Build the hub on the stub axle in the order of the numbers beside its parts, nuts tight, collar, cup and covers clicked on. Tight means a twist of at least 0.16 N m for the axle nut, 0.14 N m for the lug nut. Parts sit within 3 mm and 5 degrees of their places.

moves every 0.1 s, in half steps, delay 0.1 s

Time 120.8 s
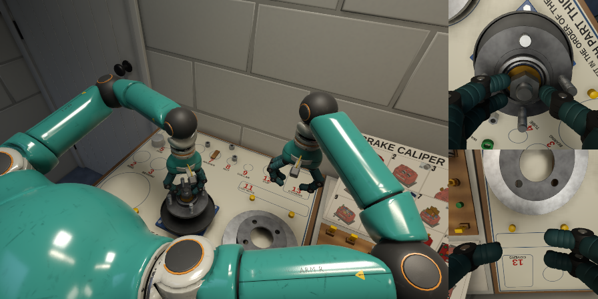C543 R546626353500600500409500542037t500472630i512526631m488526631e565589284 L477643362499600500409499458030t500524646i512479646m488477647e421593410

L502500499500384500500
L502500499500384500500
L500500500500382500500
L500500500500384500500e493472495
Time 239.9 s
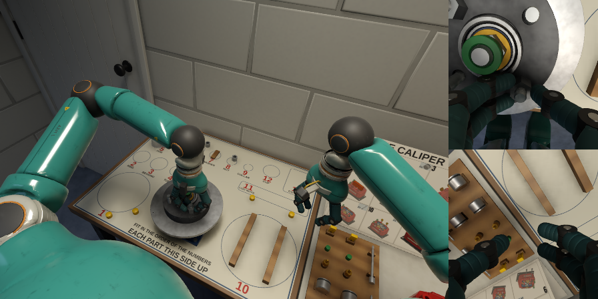C543 R554626332500600501447500585028t500477645i512522646m488522646e590594272 L481646350499600500593501465016t500516646i512484647m488483647e417587387

L500498500500452500500i500496500m500497500
L501498502500406500500m500497500e495476494
L499500503500386500500t500502500
L499500503500382500500t500496500i500504500m500506500
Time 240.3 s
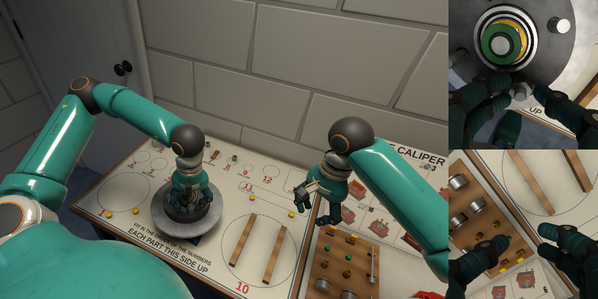C543 R554626332500600501447500585028t500477645i512522646m488522646e590594272 L481645350499600500599501511023t500519646i512480647m488480647e417584386

L499500503502382499500t500495500i500505500
L499500503502382499500t500495500i500505500e495470489
L496502502500382500500t500499500i500501500m500502499
L498502501500390500500t500496498i500503498m500504498
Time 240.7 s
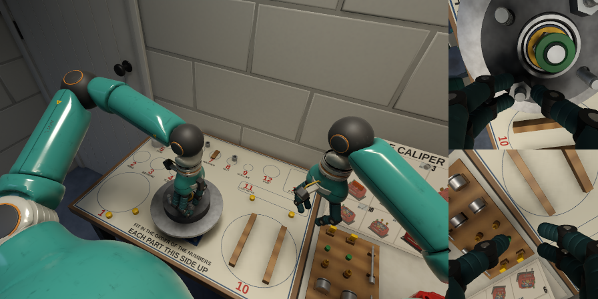C543 R554626332500600501447500585028t500477645i512522646m488522646e590594272 L481645351500600500554500584016t500516646i512483647m488484648e415579385

L498504501501430502500t500492496i500506497m500507497
Lt500490496i500506498
Lt500493497i500505498m500505498
Li500505499
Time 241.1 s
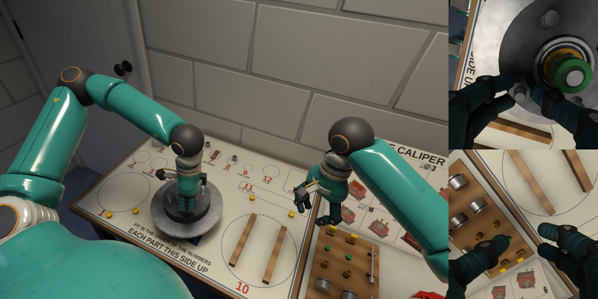C543 R554626332500600501447500585028t500477645i512522646m488522646e590594272 L481646351499600500514500599014t500515645i512484646m488485646e415576384

L499500498500508500500
L499500498500550500500
L500500500500594500500
L502500499498614501500t500491497i500506498m500505499e504518507
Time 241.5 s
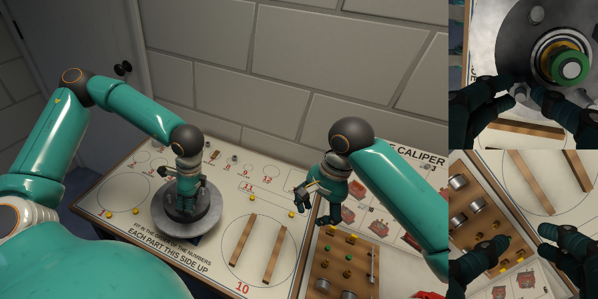C543 R554626332500600501447500585028t500477645i512522646m488522646e590594272 L481646351499600500530500595014t500516645i512484646m488485646e415577384

L501500497498618501500t500490496i500507497m500506498
L499500498500618500500t500492497i500507498m500505499
L499500498499618498500t500491496m500505498
L499500498498618501500t500492497m500504499e501518506
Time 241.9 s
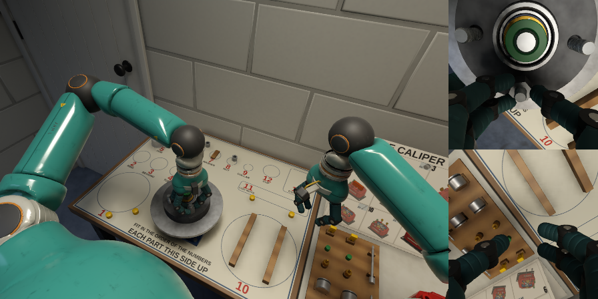C543 R554626332500600501447499585028t500477645i512522646m488522646e590594272 L481646350499600500596500527014t500515645i512484646m488486646e416582386

L499500498498606501500t500493498i500505498
L500498500500566500500t500498499i500502499m500501499
L500498500500524500500t500501500i500499500m500499500
L500498500500506500500t500502500i500498500m500498500
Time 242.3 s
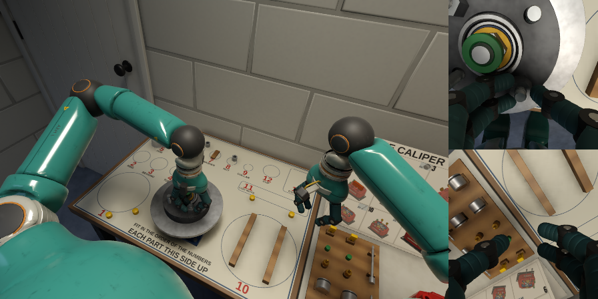C543 R554626332500600501447500585028t500477645i512522646m488522646e590594272 L481646349499600500594501465015t500516645i512483646m488486646e417586387

L501498502500494500500t500503500i500497500m500496500
L501498502500450500500m500497500
L501500502502406499500i500499500
L499500503502386499500t500501500m500498500
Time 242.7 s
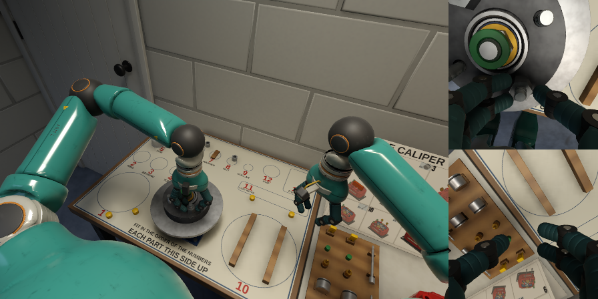C543 R554626332500600501447500585028t500477645i512522646m488522646e590594272 L481645350499600500599501489021t500519645i512480646m488482646e417585387

L499500503500382500500t500496500i500504500m500504500e494474492
L499500503500382500500i500505500
L499500503502382499500t500496500
L496502502502382499500t500499500i500501500m500501500
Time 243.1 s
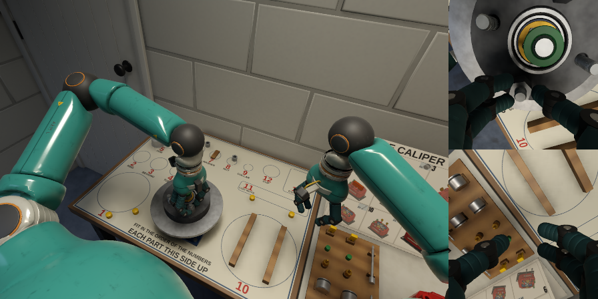C543 R554626332500600501447500585028t500477645i512522646m488522646e590594272 L481646350500600500571500571016t500517645i512483647m488484647e416580385

L496502502500398500500t500495498i500503499m500504499e495478491
L500502500500482500500t500491496i500505498m500508497
L502500499500570500500t500490496i500507497m500510496
L504500498498610501500t500490496m500511496
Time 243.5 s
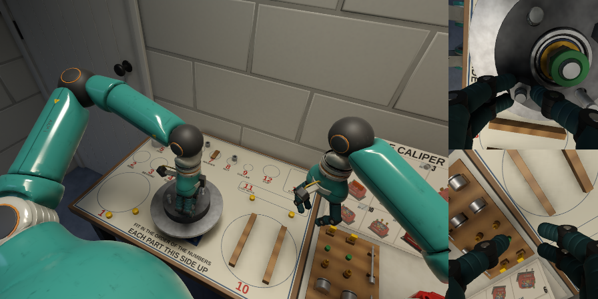C543 R554626332500600501447500585028t500477645i512522646m488522646e590594272 L481646350500600500540500592014t500515645i512485646m488483647e415577384

L504500498498618501500t500494498i500503499m500508497e506522508
L501500497500618500500t500493497i500503499m500509497
L501500497500618500500t500492497i500504499
L501500497498618501500t500490496i500505498m500510496e505516504
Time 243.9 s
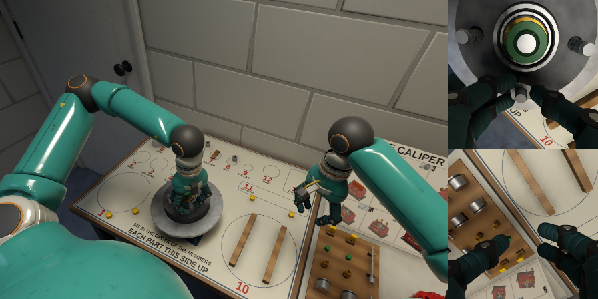C543 R554626332500600501447499585028t500477645i512522646m488522646e590594272 L481646350499600500593500538014t500515645i512486646m488484647e416583386

L501500497498608501500t500493498i500504499m500508498
L501498497500566500500t500498499i500501499m500503499
L499496498500524500500t500501500i500499500m500499500
Lt500503500i500498500m500498500
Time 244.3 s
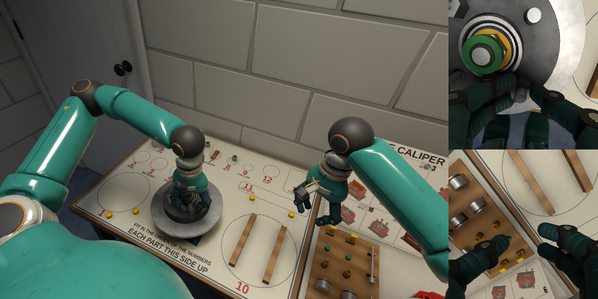C543 R554626332500600501447500585028t500477645i512522646m488522646e590594272 L481646350499600500594501465015t500515645i512485646m488483647e417586387

L500498500500494500500t500503500i500497500m500497500
L500500500500452500500
L501500502500406500500i500498500
L499500503502386499500
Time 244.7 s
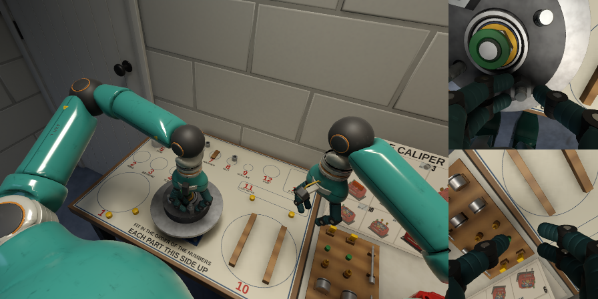C543 R554626332500600501447500585028t500477645i512522646m488522646e590594272 L481646350499600500599501489021t500519645i512482646m488480647e417585387

L499500503502382499500t500497501i500498501m500505500e494474492
L499500503500382500500t500496501m500506500
L499500503500382500500t500496500m500506499
L496502502502382499500t500497499i500503500m500503499e495472489
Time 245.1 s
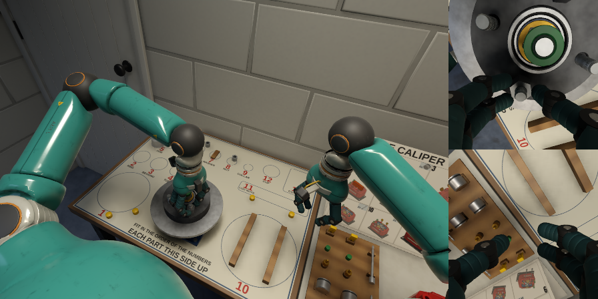C543 R554626332500600501447500585028t500477645i512522646m488522646e590594272 L481646350499600500571501570018t500517646i512480647m488483647e416581385

L496502502503398501500t500494497i500506498m500505497
L500502500500480500500t500490495i500509497m500507497
L502502499498570501500
L502500499498612501500t500493498i500505499m500505499
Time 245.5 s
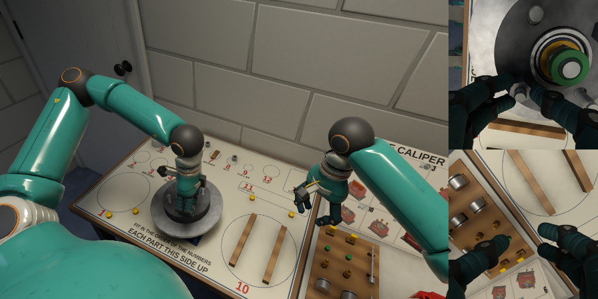C543 R554626332500600501447500585028t500477645i512522646m488522646e590594272 L481646351500600500540500592014t500515645i512483646m488485646e415577384

L501500497500618500500t500494498e504520507
L501500497500618500500i500506499
L501500497498616501500t500492497i500507498m500506498
L499500498498616501500t500493497i500506498m500504498e503518505
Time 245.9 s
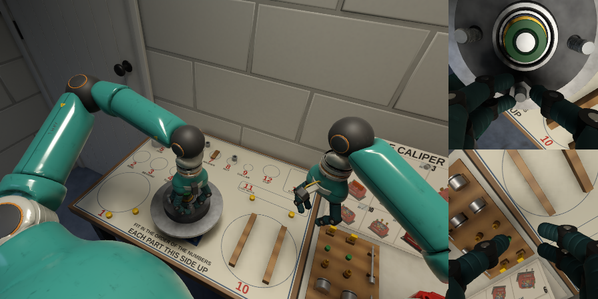C543 R554626332500600501447500585028t500477645i512522646m488522646e590594272 L481646350499600500593501537014t500515645i512483646m488486646e416582386

L499500498499608498500t500494498i500505499m500504499
L499498498500568500500t500498500i500501500m500501500
L500498500500524500500t500501500i500499500m500499500
L500498500t500502500i500498500m500498500
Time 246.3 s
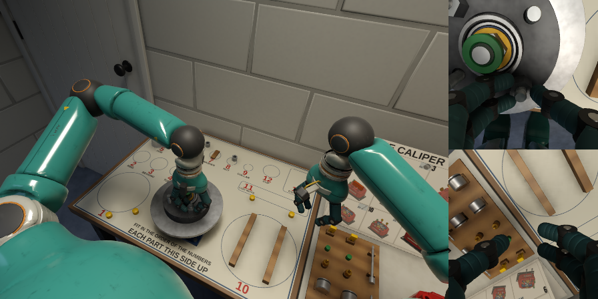C543 R554626332500600501447500585028t500477645i512522646m488522646e590594272 L481646350499600500594501465015t500516646i512482647m488485647e417586387

L500498500500492500500t500503500i500497500m500496500
L501498502500452500500t500503500i500497500
L501500502500408500500i500499500
L499500503500386500500t500502500m500498500
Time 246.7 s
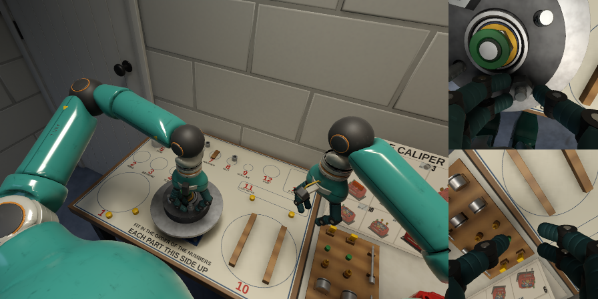C543 R554626332500600501447500585028t500477645i512522646m488522646e590594272 L481646350499600500598501479020t500518646i512480647m488482647e417585387

L499500503502382499500t500495500i500505500m500504500e494472492
L499500503502382499500m500505500
L499500503500382500500i500505500
L496502502500382500500t500499499i500501499m500501499e495478491
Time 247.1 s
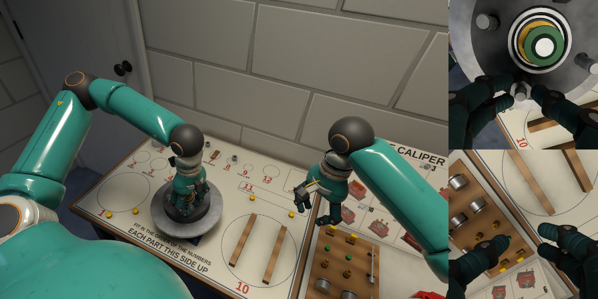C543 R554626332500600501448500585028t500477645i512522646m488522646e590594272 L481646350500600500571500570016t500516646i512483647m488484647e416580385

L496502502501390502500t500495497i500504498m500502498
L498502501500432500500t500490496i500506498m500506498
L500502500500476500500t500488496i500506498m500508498
Lt500491497i500504499
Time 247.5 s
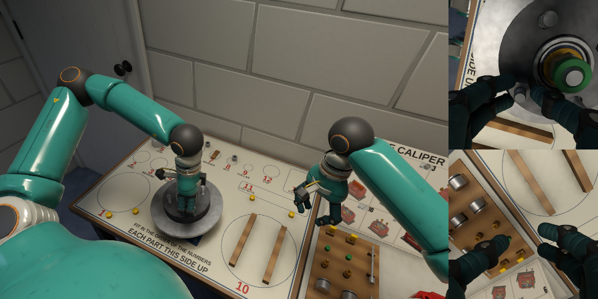C543 R554626332500600501447500585028t500477645i512522646m488522646e590594272 L481646351499600500516500599015t500516645i512484646m488483646e415576384

Lt500494498i500503499m500507498
L499500498500510500500t500492497i500504499m500508497
L501500497500550500500t500491496i500505498
L502502499500594500500t500490496m500508497e504518507
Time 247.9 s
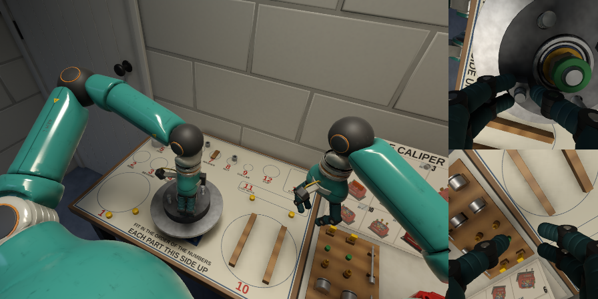C543 R554626332500600501447500585028t500477645i512522646m488522646e590594272 L481646351499600500517500599014t500515645i512485646m488484647e415577384

L503502496498614501500
L503500496498618501500e504518507
L501500497498618501500
L500500496500618500500
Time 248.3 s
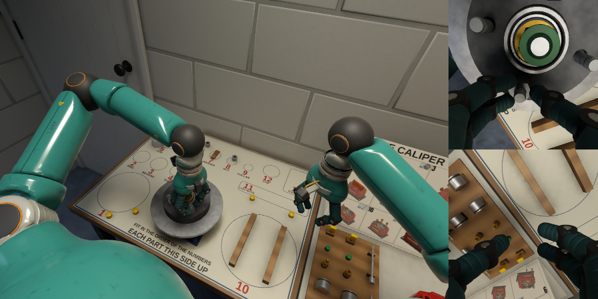C543 R554626332500600501447500585028t500477645i512522646m488522646e590594272 L481646350499600500588501547014t500515645i512485646m488484646e416581385

L500500496500616500500
L498500496498606501500t500493497i500504499m500506498e503518505
L499500498498566501500t500498499i500501499m500502499
L499498498500524500500t500501500i500499500m500499500
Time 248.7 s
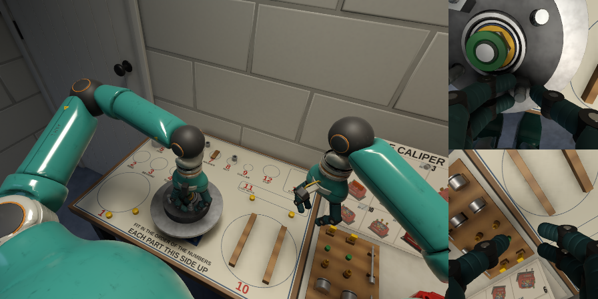C543 R554626332500600501447500585028t500477645i512522646m488522646e590594272 L481646350499600500597501475014t500515645i512485646m488484646e417586387

L499498498500506500500t500502500i500498500m500498500
L500498500500494500500t500503500i500497500m500497500
L499500503500450500500
L499500503500406500500
